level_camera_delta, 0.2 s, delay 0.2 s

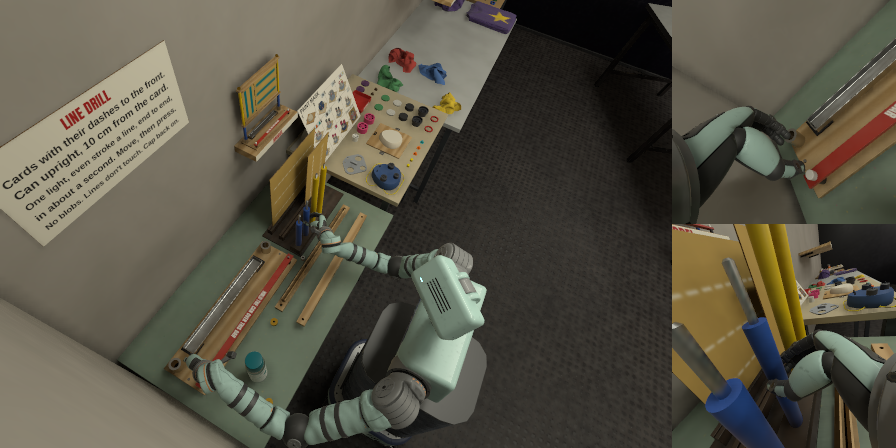R 11 1319 869, -77 50 41, 47 0 88, 20, tips 13 23 104, 18 55 106, 3 55 105. L -308 1304 270, 1 100 5, 89 1 -46, 35, tips 13 -16 105, 17 -63 105, 4 -64 105. Base. Camera 1481, 8 84 54, 100 -10 0

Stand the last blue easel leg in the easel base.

R523448511500500500486t503522492i499483494m500493497 L545475580518496494506t500502500i500497500m500497500 B500500500
